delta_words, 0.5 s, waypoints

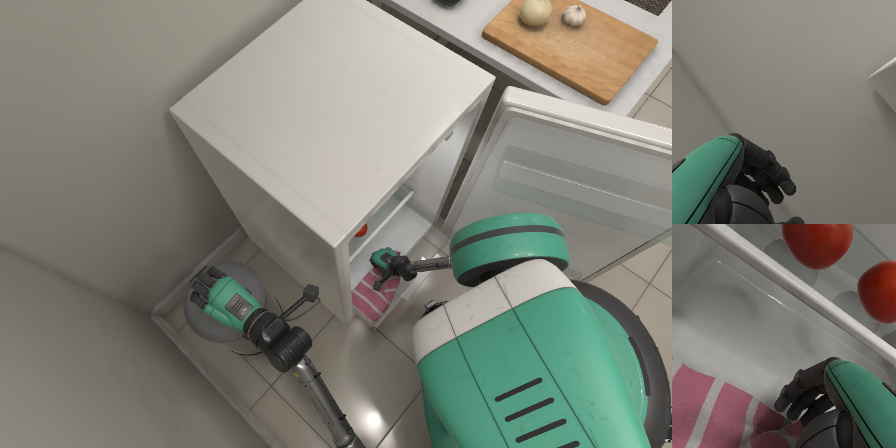R 90 1507 466, 6 100 -7, -61 9 79, 36, tips 14 22 124, 21 72 125, 4 72 125, -12 73 122, -28 75 110. L -279 833 237, -57 70 43, 56 72 -41, 20, tips 15 -29 125, 21 -64 125, 4 -64 125, -12 -65 122, -28 -68 109. Camera 1637, -4 92 39, 100 5 0

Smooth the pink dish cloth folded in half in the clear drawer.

R right 27 up 8 away 52 cw 6 open 1t500500500m500500500r500500500l500500500 L right 0 open 1t500501500i500500500m500500500r500500500l500500500
